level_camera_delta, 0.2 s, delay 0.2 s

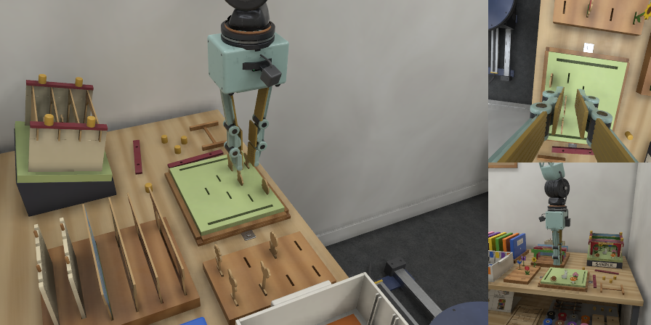R 6 513 726, -1 100 0, -92 -1 -40, 22. Base. Camera 639, 0 59 81, 100 -1 0

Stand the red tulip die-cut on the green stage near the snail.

R529496406500500499500 B500500500
